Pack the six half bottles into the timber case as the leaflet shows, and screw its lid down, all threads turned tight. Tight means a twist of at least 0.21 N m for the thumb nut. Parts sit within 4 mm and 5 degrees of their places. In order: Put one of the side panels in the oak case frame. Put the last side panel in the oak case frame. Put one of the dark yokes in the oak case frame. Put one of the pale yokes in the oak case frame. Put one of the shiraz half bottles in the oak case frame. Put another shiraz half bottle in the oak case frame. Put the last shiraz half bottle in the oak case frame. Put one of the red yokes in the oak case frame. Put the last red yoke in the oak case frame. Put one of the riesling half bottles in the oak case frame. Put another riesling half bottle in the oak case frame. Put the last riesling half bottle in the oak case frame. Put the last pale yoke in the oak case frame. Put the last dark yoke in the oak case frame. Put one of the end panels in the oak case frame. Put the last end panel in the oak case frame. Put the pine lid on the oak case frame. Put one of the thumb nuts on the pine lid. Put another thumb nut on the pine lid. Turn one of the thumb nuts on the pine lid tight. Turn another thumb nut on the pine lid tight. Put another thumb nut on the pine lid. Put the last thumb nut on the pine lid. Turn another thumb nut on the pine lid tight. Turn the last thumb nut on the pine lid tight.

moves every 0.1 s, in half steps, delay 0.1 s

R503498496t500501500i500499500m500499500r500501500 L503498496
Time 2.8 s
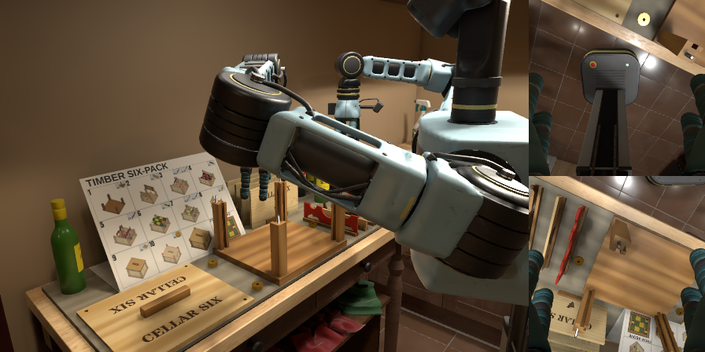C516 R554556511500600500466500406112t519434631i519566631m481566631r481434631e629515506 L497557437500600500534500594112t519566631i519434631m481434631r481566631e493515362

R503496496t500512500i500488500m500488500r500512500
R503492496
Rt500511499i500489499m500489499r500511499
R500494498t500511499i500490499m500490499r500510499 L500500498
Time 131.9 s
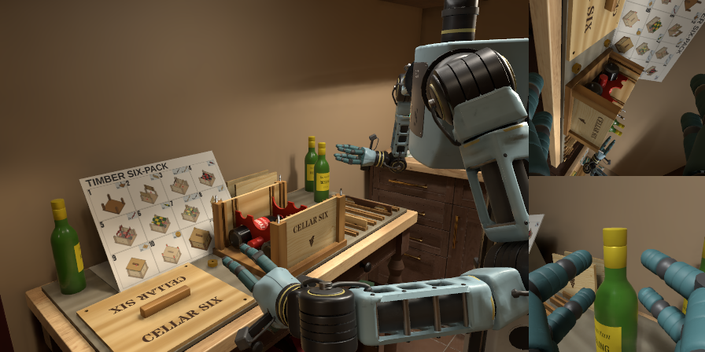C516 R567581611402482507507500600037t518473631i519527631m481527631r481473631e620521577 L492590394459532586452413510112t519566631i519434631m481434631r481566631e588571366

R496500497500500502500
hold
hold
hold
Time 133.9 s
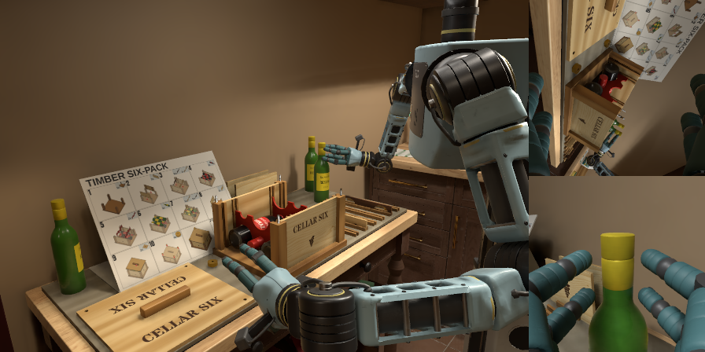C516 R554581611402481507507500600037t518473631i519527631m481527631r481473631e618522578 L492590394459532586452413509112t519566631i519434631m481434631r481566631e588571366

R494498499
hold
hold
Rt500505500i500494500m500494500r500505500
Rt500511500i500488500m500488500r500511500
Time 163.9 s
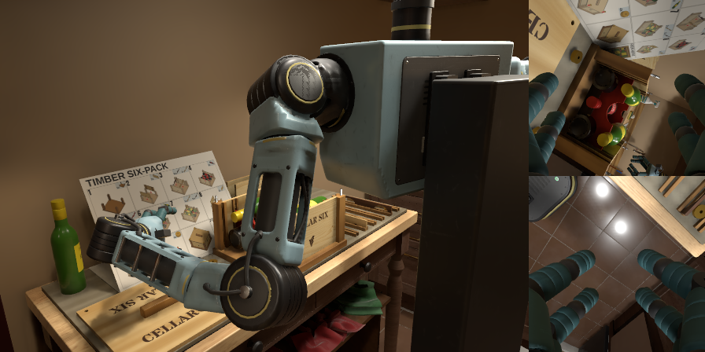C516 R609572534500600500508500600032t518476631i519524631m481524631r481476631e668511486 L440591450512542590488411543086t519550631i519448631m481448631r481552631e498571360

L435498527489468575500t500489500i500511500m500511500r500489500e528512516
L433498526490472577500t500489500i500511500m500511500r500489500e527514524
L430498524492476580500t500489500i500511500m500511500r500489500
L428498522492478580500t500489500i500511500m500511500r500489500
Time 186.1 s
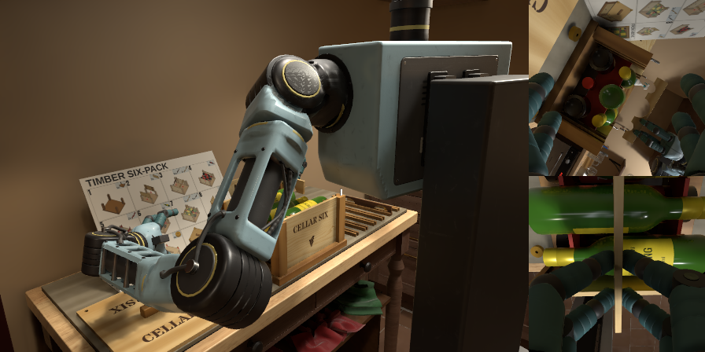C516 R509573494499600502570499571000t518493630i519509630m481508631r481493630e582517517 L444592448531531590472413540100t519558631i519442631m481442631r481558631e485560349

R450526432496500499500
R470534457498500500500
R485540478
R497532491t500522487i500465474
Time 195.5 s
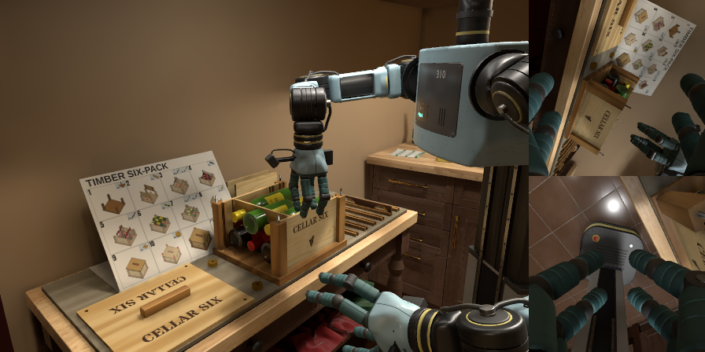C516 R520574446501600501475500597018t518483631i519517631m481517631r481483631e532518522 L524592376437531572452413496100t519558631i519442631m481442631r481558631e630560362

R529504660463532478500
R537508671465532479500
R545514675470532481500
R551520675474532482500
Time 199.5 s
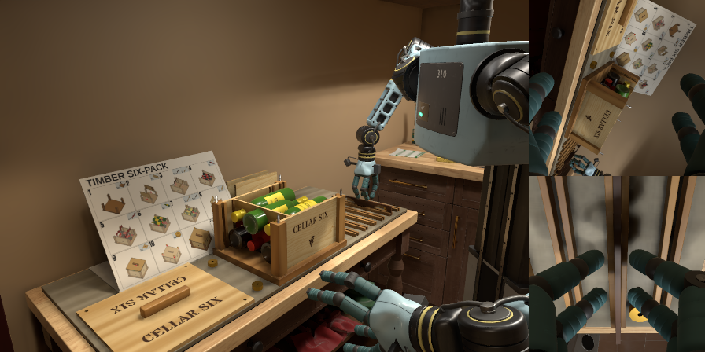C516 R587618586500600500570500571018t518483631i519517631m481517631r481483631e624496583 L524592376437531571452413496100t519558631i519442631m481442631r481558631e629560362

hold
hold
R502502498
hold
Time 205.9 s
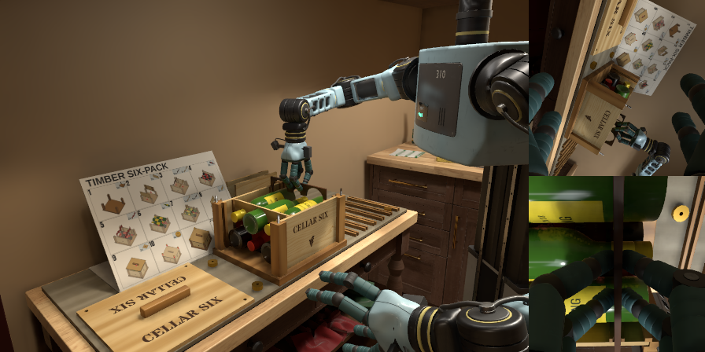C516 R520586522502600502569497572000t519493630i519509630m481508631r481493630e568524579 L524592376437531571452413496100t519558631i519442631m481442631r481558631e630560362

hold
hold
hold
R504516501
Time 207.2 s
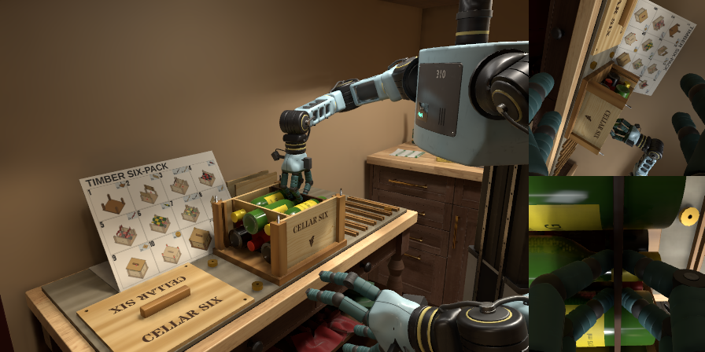C516 R520593522502600502569497572000t519493630i519509630m481508631r481493630e567526579 L524592376437531571452413496100t519558631i519442631m481442631r481558631e630560362

R502500500t500512495i500480489m500480490r500520489
Rt500499500i500500501m500500501r500499500
R502498500t500498500i500502500m500502500r500498500
R502496500t500496500i500504500m500504500r500496500
R502476500t500492500i500508499m500508499r500492500
R501454504500502500500t500491500i500509500m500508499r500492500
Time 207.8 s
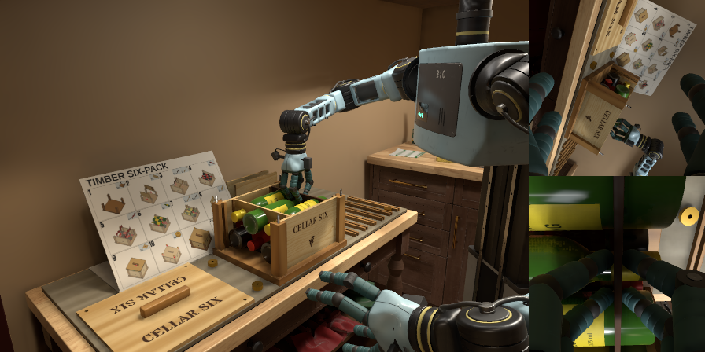C516 R520593522502600502569497572007t519489631i519512631m481512631r481489631e567526579 L524592376437531571452413496100t519558631i519442631m481442631r481558631e629560362

R493432519500516500500t500494500i500504500m500505500
R482424540500534500500
R464432576500558500500
R447446609500578500500
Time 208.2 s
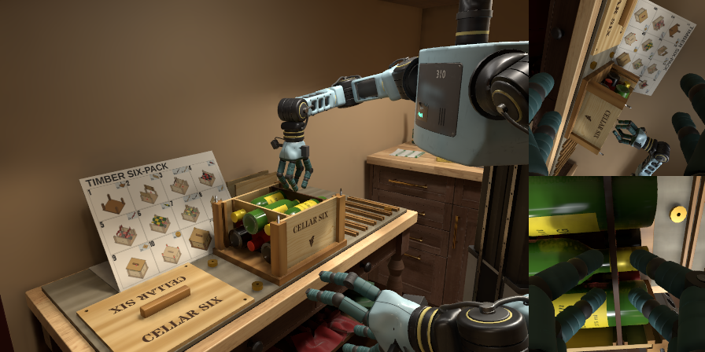C516 R518583525502600502576498565020t519482631i519518631m481518631r481482631e569523580 L524592376437531571452413496100t519558631i519442631m481442631r481558631e630560362

R436464632500590502500
R432476642500596502500
R432488644500600502500
R432496644502600502500
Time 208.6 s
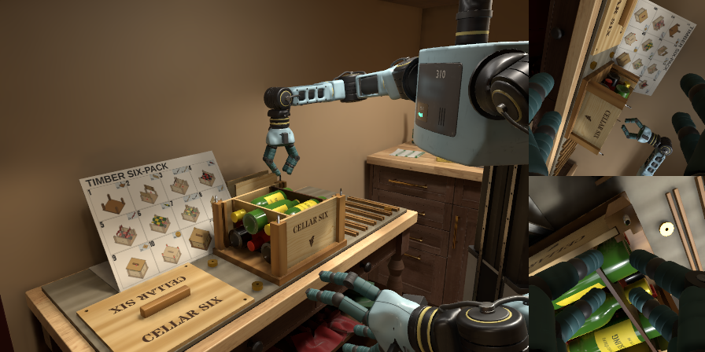C516 R508578544502600500597498524019t519482631i519518631m481518631r481482631e573520582 L524592376437531571452413496100t519558631i519442631m481442631r481558631e630560362

R432502642502600502500
R433508640504600503500
R438512632503596505500
R444518621503590505500e464502483
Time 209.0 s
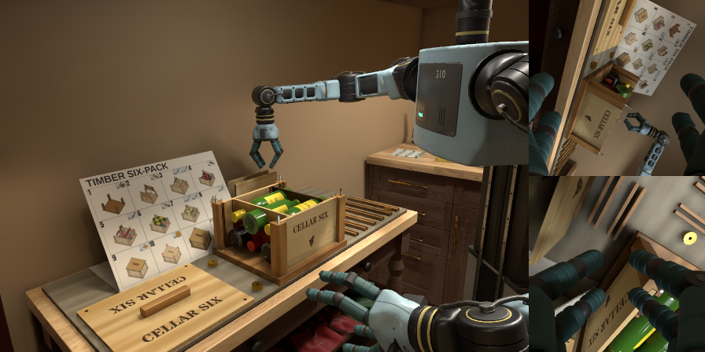C516 R497578566502600499596498471019t519482631i519518631m481518631r481482631e572520582 L524592376437531571452413496100t519558631i519442631m481442631r481558631e630560362

R455522600503578505500e466506481
R464528576502564502500e467508479
R479538547502544502500e474512484
R491546523
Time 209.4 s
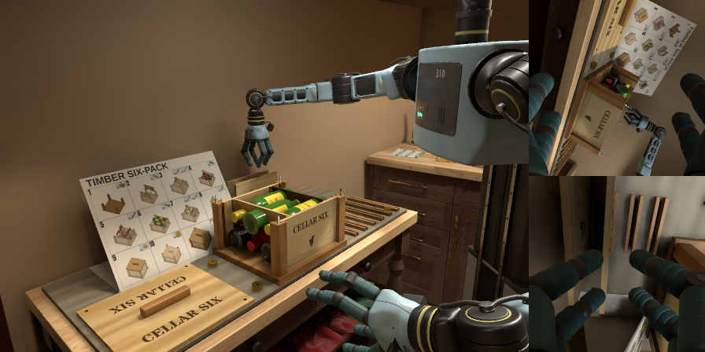C516 R489582582500600499575499433019t519482631i519518631m481518631r481482631e566521578 L524592376437531571452413496100t519558631i519442631m481442631r481558631e630560362

R499538510
hold
R502510500502500500500
hold
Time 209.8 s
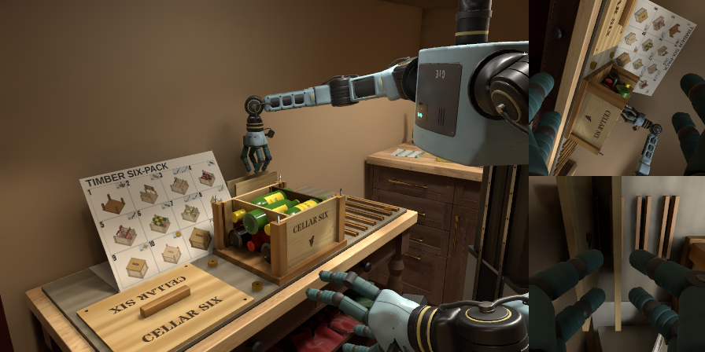C516 R489587583500600500571500430019t519482631i519518631m481518631r481482631e565522578 L524592376437531571452413496100t519558631i519442631m481442631r481558631e630560362

hold
hold
R502522498
R503544496
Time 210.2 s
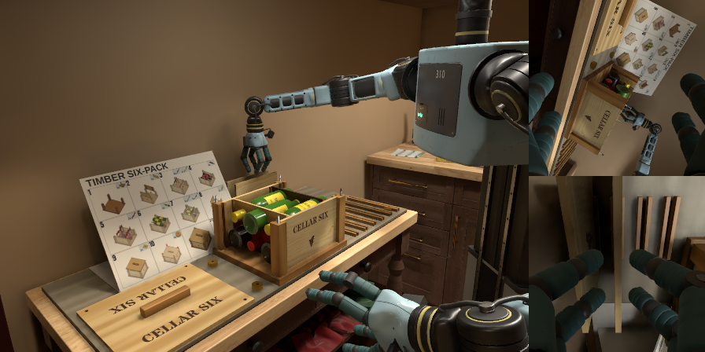C516 R489588583500600500572500430019t519482631i519518631m481518631r481482631e565523578 L524592376437531571452413496100t519558631i519442631m481442631r481558631e630560362

R503560496
R502560498
R502544498
hold
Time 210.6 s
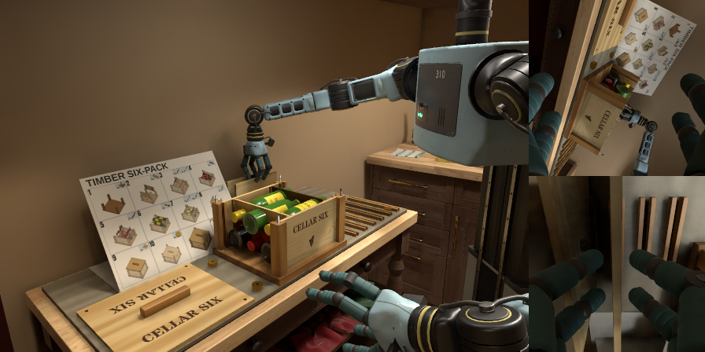C516 R488596583500600500572500430019t519482631i519518631m481518631r481482631e564525577 L524592376437531571452413496100t519558631i519442631m481442631r481558631e630560362

hold
hold
hold
Rt500504500i500496500m500495500r500504500
hold
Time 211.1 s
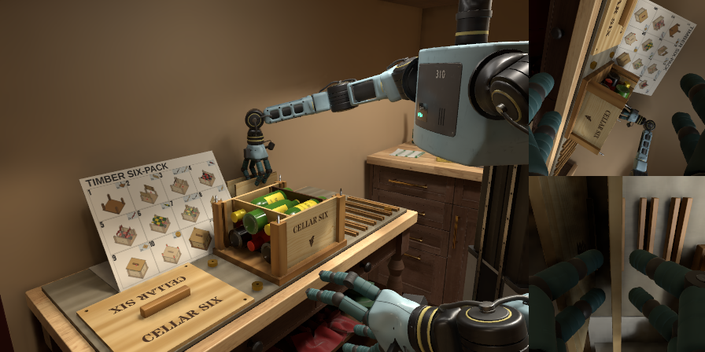C516 R489598583500600500572500430019t519482631i519518631m481518631r481482631e563526576 L524592376437531571452413496100t519558631i519442631m481442631r481558631e630560362

Rt500504501m500495500
Rt500504501i500496501m500495500r500504501
Rt500505500m500495500r500504500
Rt500506499i500496500m500495500r500505500
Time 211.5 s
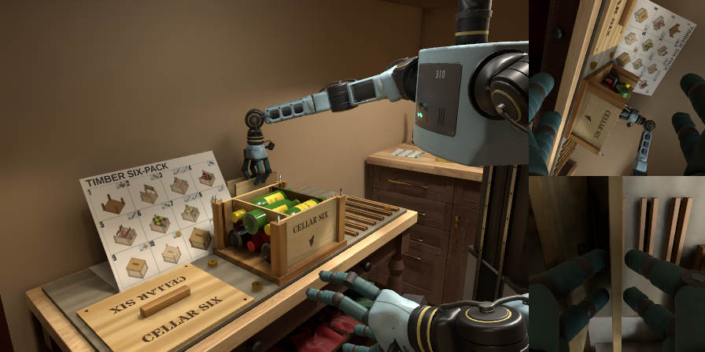C516 R489598583500600500572500430009t519488632i519513631m481512631r481487631e563526576 L524592376437531571452413496100t519558631i519442631m481442631r481558631e630560362

Ri500495500m500497500r500505500
Rt500501500i500497500m500500499r500501500
Rt500510495i500485493m500484492r500514493
Rt500520489i500471482m500470481r500528483
R502494500t500526483i500463472m500462472r500536473
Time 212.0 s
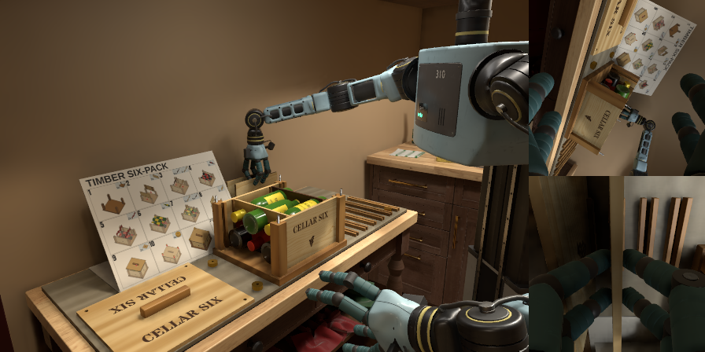C516 R489598583500600500572500430003t519491631i519510631m481509631r481490631e563526576 L524592376437531571452413496100t519558631i519442631m481442631r481558631e630560362

R502474500t500525484i500464473m500463473r500535474
R502446500t500524485
R502410498r500534475
R504380499
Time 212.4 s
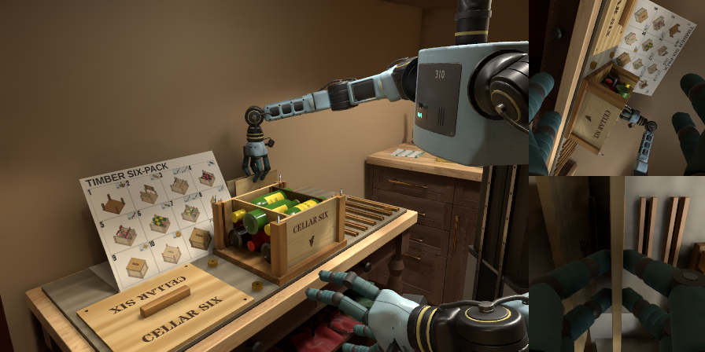C516 R488592583499600500572500430001t519492630i519509631m481508630r481491630e564524577 L524592376437531571452413496100t519558631i519442631m481442631r481558631e630560362

R505362497500496500500
R509358491500488500500
R522362463502464500500
R540370433502436502500
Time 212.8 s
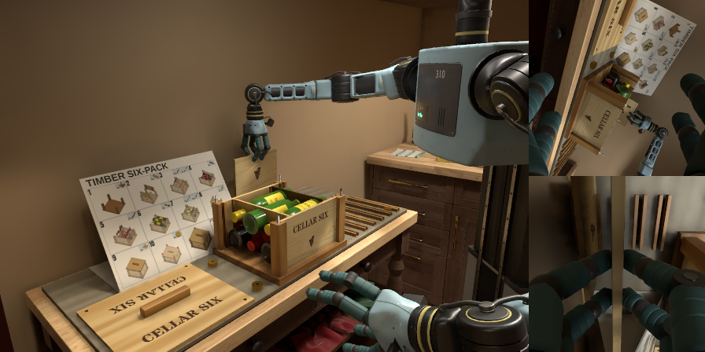C516 R489574582499600500574501432001t519492630i519509631m481508630r481491630e566520579 L524592376437531571452413496100t519558631i519442631m481442631r481558631e630560362

R559382406501414504500
R573394390501402504500
R583410379501398504500
R590426374502396502500
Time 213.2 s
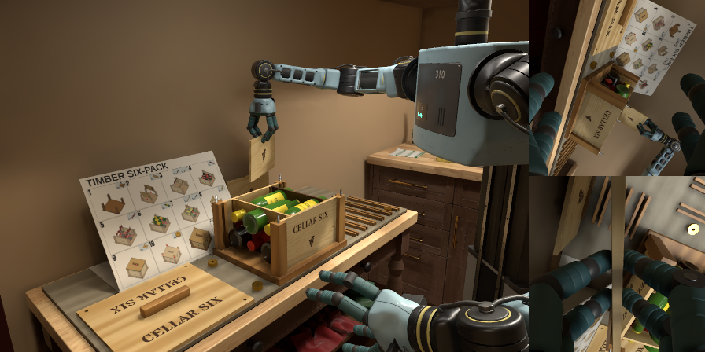C516 R497556569496600501595504469001t519492630i519509631m481508630r481491630e572515583 L524592376437531571452413496100t519558631i519442631m481442631r481558631e630560362

R596442373500396500500
R602458372500396498500
R605474376501400496500
R607488382503404492500
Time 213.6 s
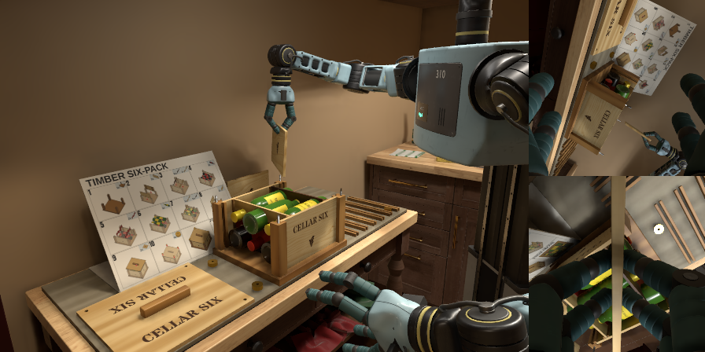C516 R511547550495600500597505523001t519492630i519509631m481508630r481491630e578512585 L524592376437531571452413496100t519558631i519442631m481442631r481558631e630560362

R598500397503414492500
R586510414501426490500
R564528439501446492500
R540544463499464494500
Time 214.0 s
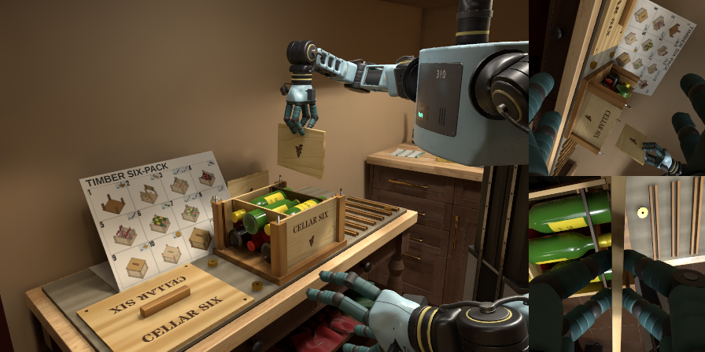C516 R525547534498600501578501563001t519492630i519509631m481508630r481491630e579512586 L524592376437531571452413496100t519558631i519442631m481442631r481558631e630560362

R523552481499480496500
R511550492
R507536497
hold
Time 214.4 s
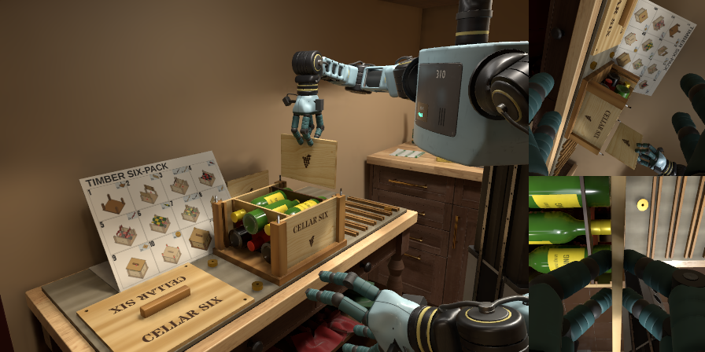C516 R529555531500600500570500572001t519492630i519509631m481508630r481491630e580513586 L524592376437531571452413496100t519558631i519442631m481442631r481558631e629560362

hold
R502502500
hold
hold
hold
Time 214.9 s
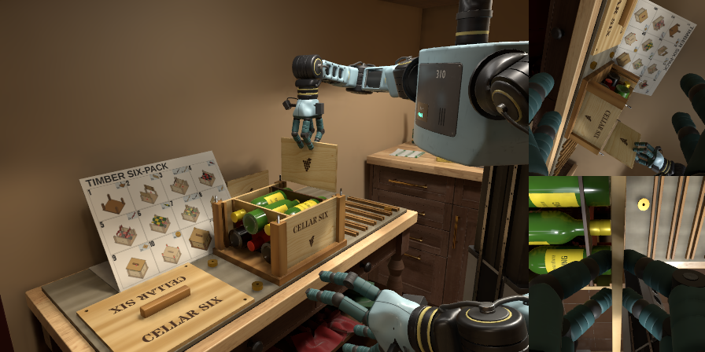C516 R529556531500600500570500572001t519492630i519509631m481508630r481491630e580513586 L524592376437531571452413496100t519558631i519442631m481442631r481558631e630560362

R502502500500498500500
R500508500500498498500
R500512500503496496500
R500512500
R502512500
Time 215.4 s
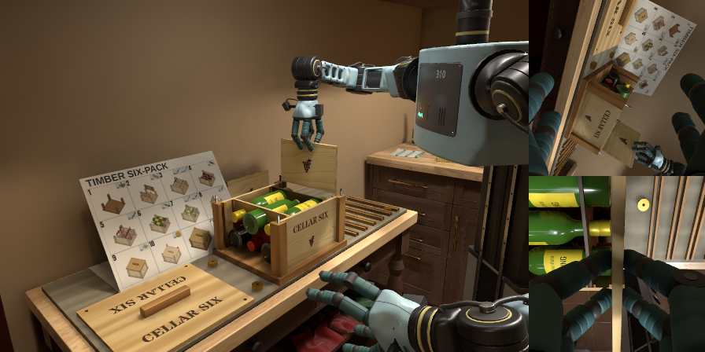C516 R529557531501600500569499572001t519492630i519509631m481508630r481491630e580514586 L524592376437531571452413496100t519558631i519442631m481442631r481558631e630560362

R502510500
R504512501
R502510500
R502510500
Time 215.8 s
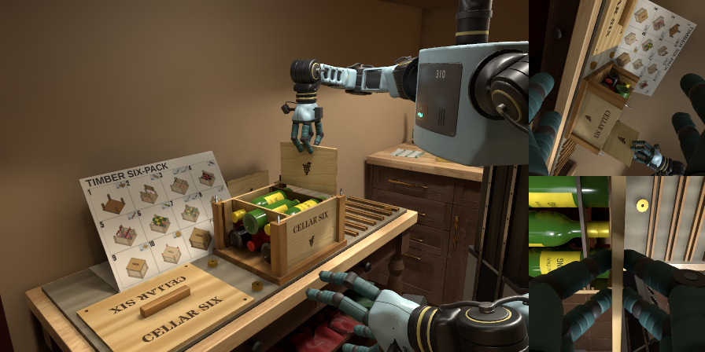C516 R529559531502600501568498573001t519492630i519509631m481508630r481491630e579514585 L524592376437531571452413496100t519558631i519442631m481442631r481558631e630560362

hold
hold
hold
hold
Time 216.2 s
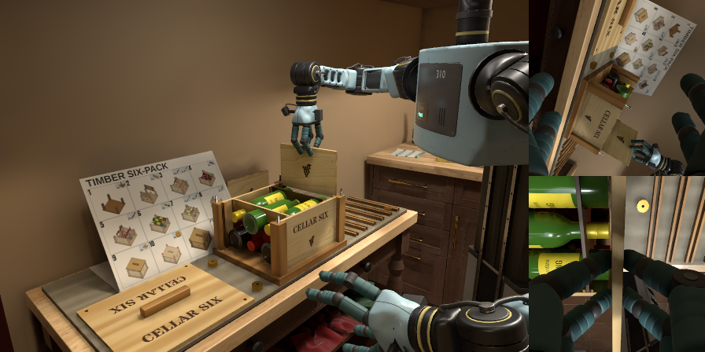C516 R528561531502600501568498573001t519492630i519509631m481508630r481491630e579515586 L524592376437531571452413496100t519558631i519442631m481442631r481558631e630560362

R504520501t500523486i500464472m500464474r500535474
R504542501
R504568501
R502584500
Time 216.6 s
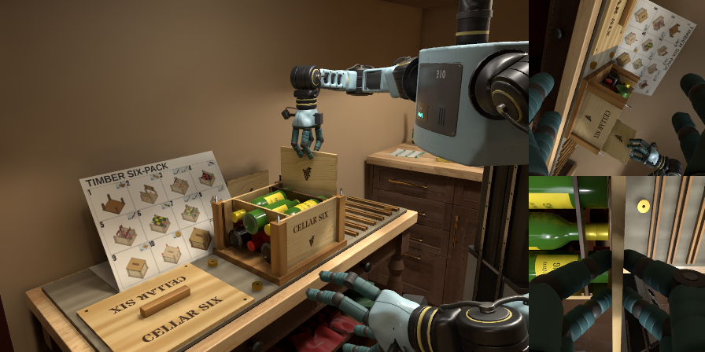C516 R529565531502600501568498573001t519492630i519509631m481508630r481491630e580515586 L524592376437531571452413496100t519558631i519442631m481442631r481558631e630560362

R502596500e504512503
R502602500
R502602500
R504598499
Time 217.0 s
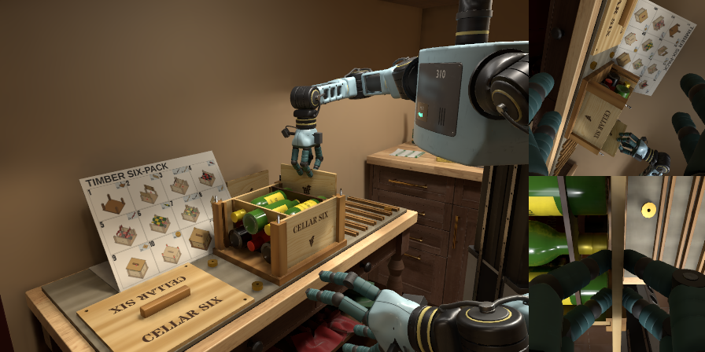C516 R528581531502600501568498573001t519492630i519509631m481508630r481491630e580518585 L524592376437531571452413496100t519558631i519442631m481442631r481558631e629560362

R504582501500500502500
R504562501
R502536500
R502518500
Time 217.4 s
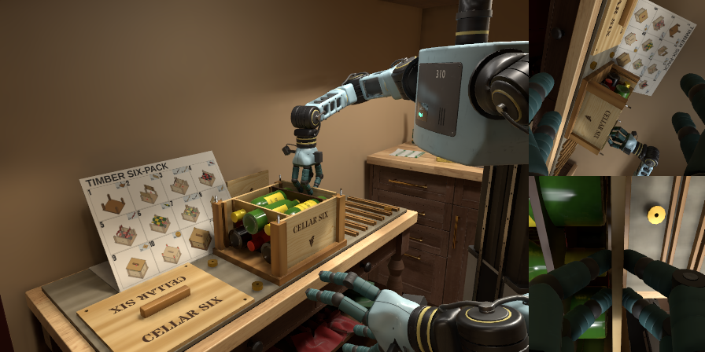C516 R529592531502600501568498573001t519492630i519509631m481508630r481491630e579521585 L524592376437531571452413496100t519558631i519442631m481442631r481558631e629560362

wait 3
Rt500518491i500471481m500472483r500528483
R502500500t500506497i500489495m500490495r500510495
R502498500t500499500i500501500m500501500r500499500
R502494500t500497500i500503500m500503500r500497500
